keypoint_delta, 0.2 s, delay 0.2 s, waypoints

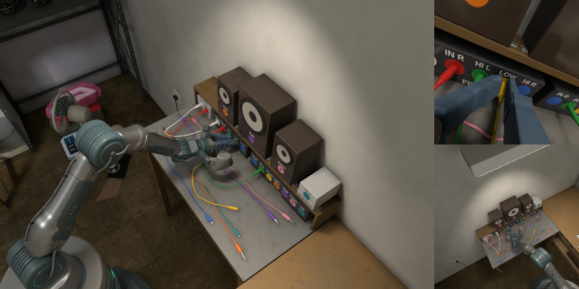R 30 1113 899, 82 37 44, 51 -14 -85, 10. Base. Camera 1167, -2 78 62, 100 3 0

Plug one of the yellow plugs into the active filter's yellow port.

R499498501498497506506495490 B500500500
